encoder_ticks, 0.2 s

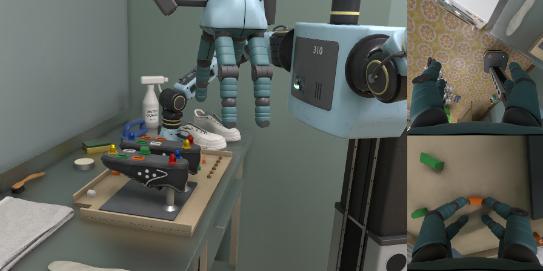R joints 80 84 -113 108 73 -59 -9, 374 -426 927, 4 -6 -100, 78 62 0, 31, tips 19 -23 131, 19 24 131, -19 20 131, -19 -21 131. L joints -11 129 20 93 -52 93 -75, 430 388 1312, 0 0 -100, 0 -100 0, 112, tips 19 66 131, 19 -66 131, -19 -66 131, -19 66 131. Torso joints 839. Base. Camera 574 853 1413, -23 -93 -28, -97 23 3
2962,3009,762,3274,2883,1379,1942,31,19,-23,131,19,24,131,-19,20,131,-19,-21,131,1925,3511,2279,3106,1458,3110,1194,112,19,66,131,19,-66,131,-19,-66,131,-19,66,131,839,0,0,2048

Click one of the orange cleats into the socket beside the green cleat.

2973,3030,774,3299,2880,1362,1924,35,18,-24,131,19,27,131,-19,20,131,-19,-21,131,1926,3510,2279,3107,1458,3110,1195,112,19,66,131,19,-66,131,-19,-66,131,-19,66,131,839,0,0,2048
